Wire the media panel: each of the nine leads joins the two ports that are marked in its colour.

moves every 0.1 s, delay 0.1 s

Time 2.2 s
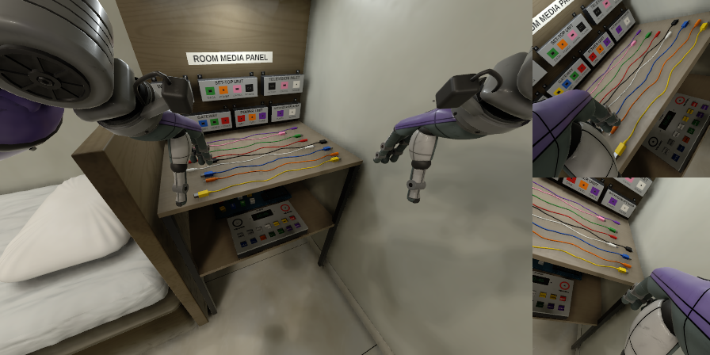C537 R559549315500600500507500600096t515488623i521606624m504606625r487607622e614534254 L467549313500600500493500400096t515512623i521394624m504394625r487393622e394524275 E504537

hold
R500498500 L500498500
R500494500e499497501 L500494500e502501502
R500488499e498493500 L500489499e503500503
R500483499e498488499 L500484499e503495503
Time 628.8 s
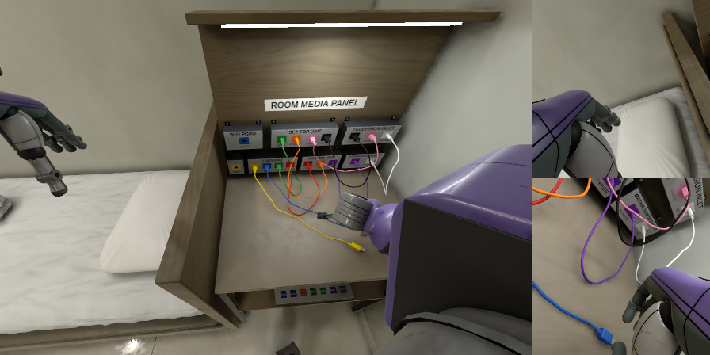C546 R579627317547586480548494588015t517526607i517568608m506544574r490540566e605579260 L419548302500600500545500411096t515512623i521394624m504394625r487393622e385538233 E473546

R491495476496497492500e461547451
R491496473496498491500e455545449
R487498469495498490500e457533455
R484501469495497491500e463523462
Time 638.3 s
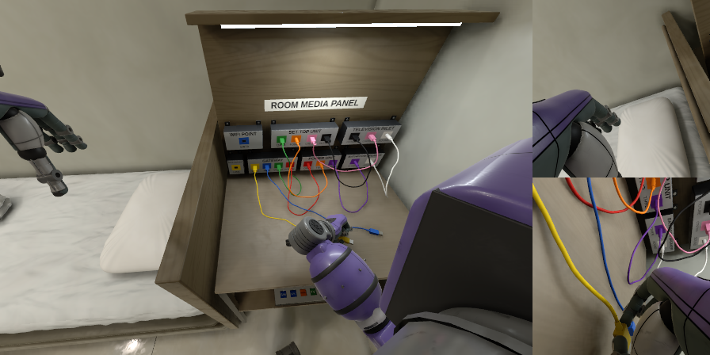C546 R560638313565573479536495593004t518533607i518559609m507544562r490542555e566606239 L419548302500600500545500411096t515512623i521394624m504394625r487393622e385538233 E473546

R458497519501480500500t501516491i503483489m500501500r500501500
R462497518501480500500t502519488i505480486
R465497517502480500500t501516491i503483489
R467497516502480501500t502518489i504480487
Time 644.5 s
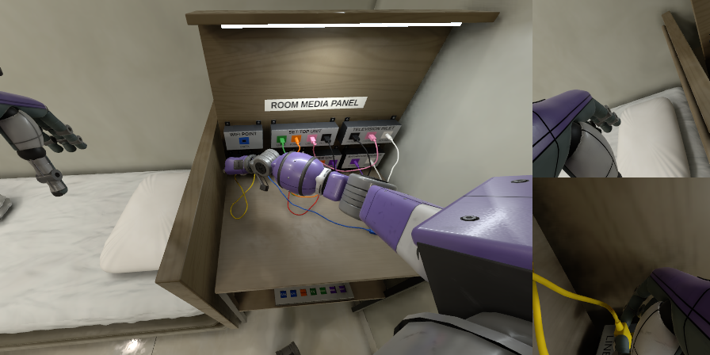C546 R467628382486575565401487494004t517534606i519560609m507545563r490544555e554579309 L419548302500600500545500411096t515512623i521394624m504394625r487393622e385538233 E473546

hold
hold
hold
hold
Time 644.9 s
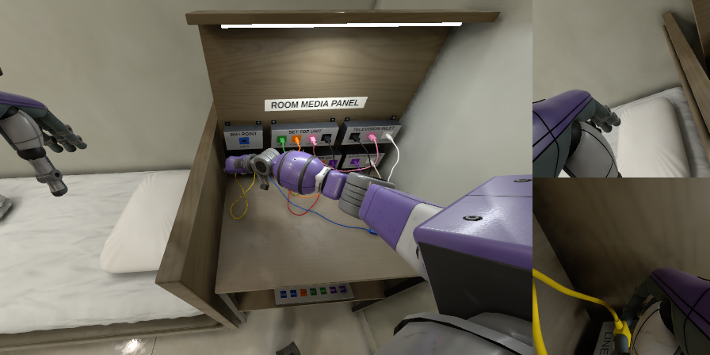C546 R468628383486574566401487494003t518534606i519560609m507545563r490544555e554578309 L419548302500600500545500411096t515512623i521394624m504394625r487393622e385538233 E473546

hold
R501500503t504526482
R502500504
hold
R502500505
hold
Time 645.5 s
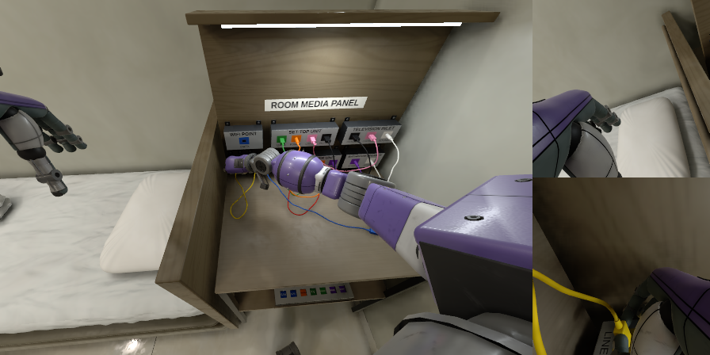C546 R468628383486574565401487494004t518534606i519560609m507545563r490544555e553578309 L419548302500600500545500411096t515512623i521394624m504394625r487393622e385538233 E473546

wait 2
R501500503t502514492i503482489
R501500502t499500500i500499500
R501500501t500499500i500501500
R501500501t500498500i500502500
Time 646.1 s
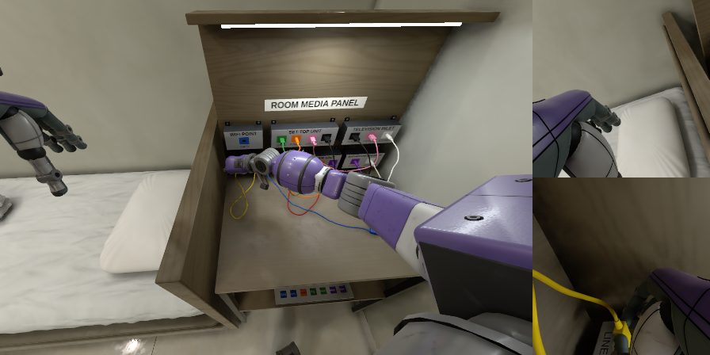C546 R467628383487574566401487494004t518534606i519560609m507545563r490544555e553578309 L419548302500600500545500411096t515512623i521394624m504394625r487393622e385538233 E473546

Rt500497500i500502500
Rt500497500i500503500
Ri500504500
hold
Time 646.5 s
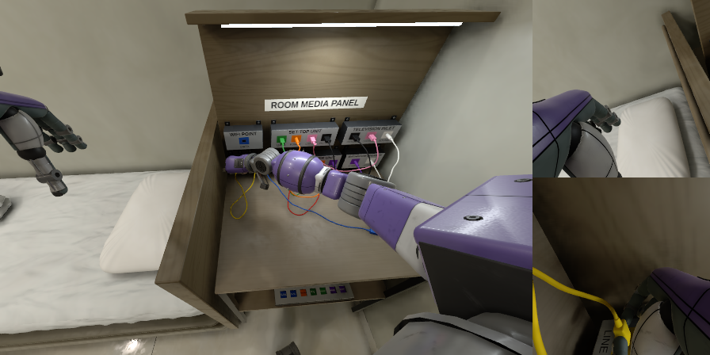C546 R468628383487574566401487494008t518531606i519563609m507545563r490544555e553578309 L419548302500600500545500411096t515512623i521394624m504394625r487393622e385538233 E473546

Rt500499500i499501499m500499505r500498504
Ri499499499m500500506r500497506
R500500498m500500506r500499506
R500501493m500500506r500499506
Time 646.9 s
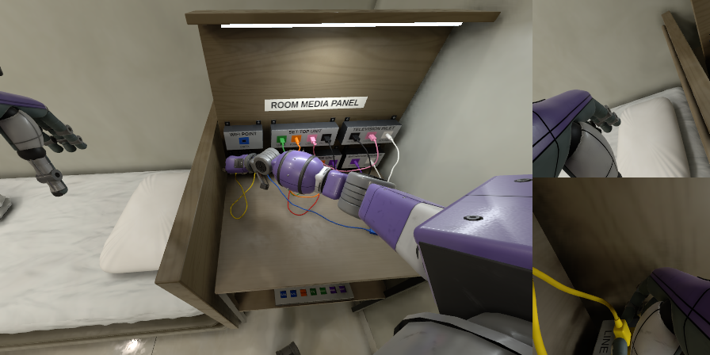C546 R468628383487574566401487494011t518529606i518566608m507544567r490542559e553578309 L419548302500600500545500411096t515512623i521394624m504394625r487393622e385538233 E473546

R501501487m500499505r500499505
R501501487
R501501490m500500502
Rr500500501
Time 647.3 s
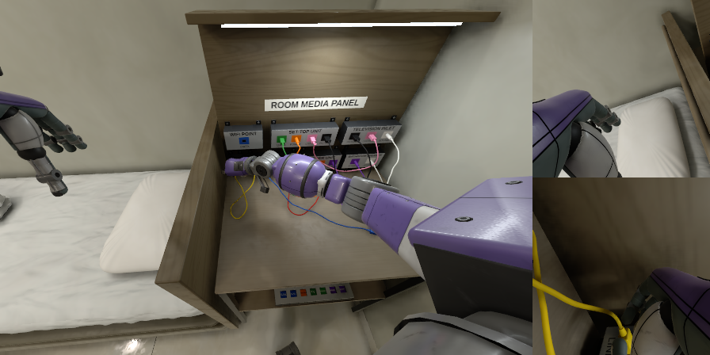C546 R468629379487574566401487494010t518529606i518565608m507543573r490540565e556581306 L419548302500600500545500411096t515512623i521394624m504394625r487393622e385538233 E473546

hold
hold
Rt500503500i501497499
Rt500505500i501494499
hold
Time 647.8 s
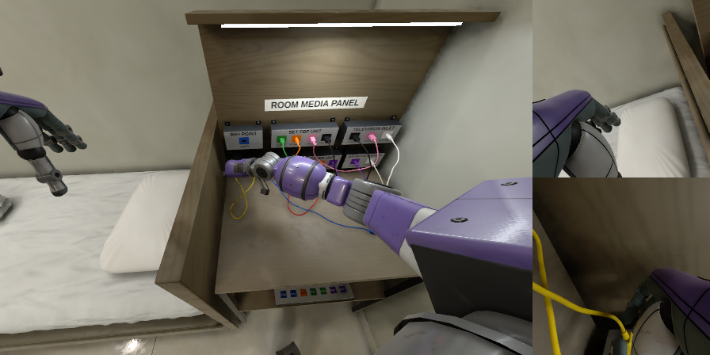C546 R468629378487574566401487494008t518530606i518564608m507544574r490540566e556581306 L419548302500600500545500411096t515512623i521394624m504394625r487393622e385538233 E473546

Ri500495500
hold
Rt500501500
Rt500502500
